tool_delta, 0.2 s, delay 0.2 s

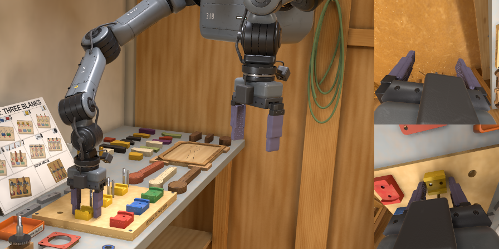R -252 557 1385, 0 100 0, -95 0 32, 54. L 149 262 1074, 0 100 0, -59 0 81, 94. Base. Camera 1456, 1 22 98, 100 -4 0

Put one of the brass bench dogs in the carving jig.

R496499468500500500492 L500500500 B500500500
